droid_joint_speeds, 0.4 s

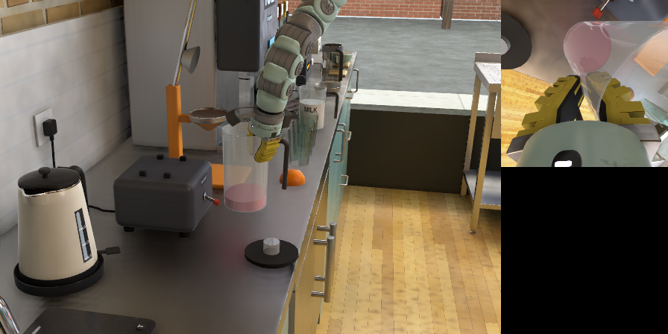R joints -28 12 -14 3 -48 -21 28, 481 229 204, 23 -24 -94, 66 -67 33, 3. Torso joints 1133. Camera 226 1534 663, 19 -92 -35, -98 -21 0

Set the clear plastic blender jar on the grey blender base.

[0.34, -0.09, -0.17, 0.07, -0.39, -0.04, -0.23, 1.00, -0.001]
